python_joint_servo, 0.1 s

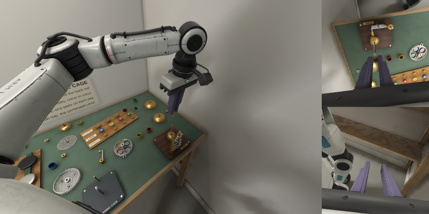R joints -12 59 -43 95 -44 41 -124, 243 -161 702, 13 88 -46, 99 -14 0, 30. L joints 103 23 -88 88 94 -102 125, 495 112 1057, 8 13 -99, -86 50 0, 14. Torso joints 381. Base. Camera 150 31 1361, 72 28 -64, 36 -93 0
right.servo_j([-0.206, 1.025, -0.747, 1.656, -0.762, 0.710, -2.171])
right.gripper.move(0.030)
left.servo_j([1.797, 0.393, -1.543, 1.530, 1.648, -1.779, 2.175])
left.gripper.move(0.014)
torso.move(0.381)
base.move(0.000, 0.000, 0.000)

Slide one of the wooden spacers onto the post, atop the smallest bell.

right.servo_j([-0.205, 1.025, -0.747, 1.657, -0.762, 0.709, -2.170])
left.servo_j([1.788, 0.390, -1.545, 1.539, 1.643, -1.773, 2.186])
left.gripper.move(0.000)
